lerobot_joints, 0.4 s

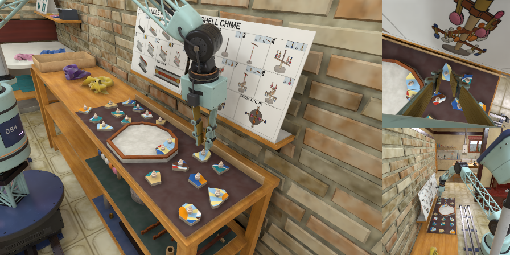R joints 12 52 73 11 52 -73, 992 -153 82, 9 13 -99, 81 -58 0, 28. Torso joints 22. Base. Camera 975 -872 522, -4 88 -48, 99 8 7
{"j1.pos": 11.9, "j2.pos": 52.4, "j3.pos": 72.9, "j4.pos": 10.7, "j5.pos": 51.5, "j6.pos": -72.8, "grip.pos": 16, "t1.pos": 22.3, "forward.pos": 0.0, "left.pos": 0.0, "turn_left.pos": 0.0}

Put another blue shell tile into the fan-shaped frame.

{"j1.pos": 12.0, "j2.pos": 53.1, "j3.pos": 73.3, "j4.pos": 10.9, "j5.pos": 50.3, "j6.pos": -73.0, "grip.pos": 16, "t1.pos": 22.3, "forward.pos": -0.1, "left.pos": 0.0, "turn_left.pos": 0.0}
